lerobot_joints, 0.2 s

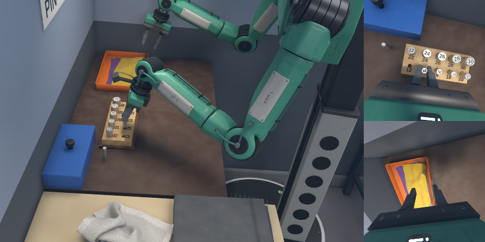R joints 20 13 -4 95 17 -95 85, 634 -302 125, 31 6 -95, -93 -18 -31, 45. L joints 15 14 -24 100 7 -89 36, 595 197 85, 37 6 -93, 19 -98 1, 13. Torso joints 797. Base. Camera 272 1252 899, 9 -80 -60, -98 -18 8
{"right_j1.pos": 19.6, "right_j2.pos": 13.5, "right_j3.pos": -4.0, "right_j4.pos": 94.7, "right_j5.pos": 17.0, "right_j6.pos": -94.8, "right_j7.pos": 85.2, "right_grip.pos": 41, "left_j1.pos": 15.3, "left_j2.pos": 14.1, "left_j3.pos": -23.9, "left_j4.pos": 99.9, "left_j5.pos": 6.7, "left_j6.pos": -89.3, "left_j7.pos": 35.9, "left_grip.pos": 12, "t1.pos": 796.7, "forward.pos": 0.0, "left.pos": 0.0, "turn_left.pos": 0.0}

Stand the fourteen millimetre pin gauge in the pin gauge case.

{"right_j1.pos": 19.6, "right_j2.pos": 13.5, "right_j3.pos": -4.0, "right_j4.pos": 94.7, "right_j5.pos": 17.0, "right_j6.pos": -94.8, "right_j7.pos": 85.2, "right_grip.pos": 41, "left_j1.pos": 15.1, "left_j2.pos": 14.1, "left_j3.pos": -23.9, "left_j4.pos": 99.6, "left_j5.pos": 6.7, "left_j6.pos": -88.9, "left_j7.pos": 35.9, "left_grip.pos": 6, "t1.pos": 796.7, "forward.pos": -0.1, "left.pos": 0.1, "turn_left.pos": 0.0}
